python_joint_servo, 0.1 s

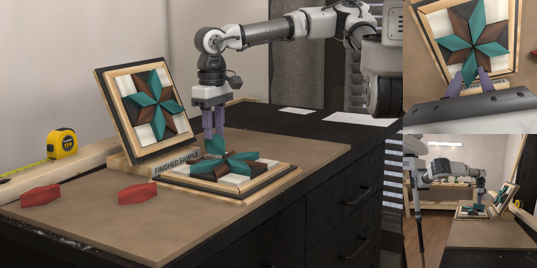R joints 59 108 -88 115 -72 84 56, 676 2 118, -1 0 -100, 1 100 0, 37. Torso joints 690. Base. Camera -95 1076 460, 58 -77 -25, -80 -59 -4
arm.servo_j([1.030, 1.893, -1.544, 2.009, -1.262, 1.464, 0.974])
arm.gripper.move(0.037)
torso.move(0.690)
base.move(0.000, 0.000, 0.000)

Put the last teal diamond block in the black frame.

arm.servo_j([1.027, 1.886, -1.556, 2.010, -1.274, 1.456, 0.974])
arm.gripper.move(0.029)
